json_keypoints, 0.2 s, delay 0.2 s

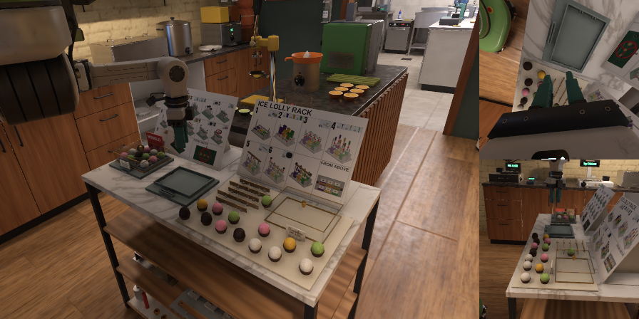R 706 279 1031, 0 1 -100, 69 72 0, 28. Base. Camera 279 -555 1450, 55 69 -47, 77 -64 -4
{"arm": {"points": [706.2, 277.9, 1151.3, 689.0, 261.2, 1031.3, 722.4, 296.0, 1031.4]}, "base": [0.0, 0.0, 0.000]}

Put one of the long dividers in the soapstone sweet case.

{"arm": {"points": [762.8, 194.7, 1089.3, 741.3, 183.9, 969.3, 784.5, 205.5, 969.4]}, "base": [0.2, 0.1, 0.000]}
